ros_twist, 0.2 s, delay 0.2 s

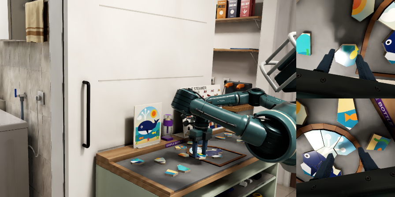R 557 -91 62, 1 0 -100, 87 -49 1, 60. L 422 82 61, 1 1 -100, -14 -99 -1, 52. Base. Camera -336 1215 520, 69 -71 -15, -71 -70 4

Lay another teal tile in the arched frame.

right_twist: {linear: {x: 0.022, y: -0.273, z: 0.002}, angular: {x: -0.03, y: -0.02, z: 0.77}}
right_gripper: {position: 0.060}
left_twist: {linear: {x: -0.009, y: -0.206, z: -0.004}, angular: {x: 0.02, y: 0.00, z: -1.25}}
left_gripper: {position: 0.048}
cmd_vel: {linear: {x: 0.000, y: 0.000}, angular: {z: 0.00}}
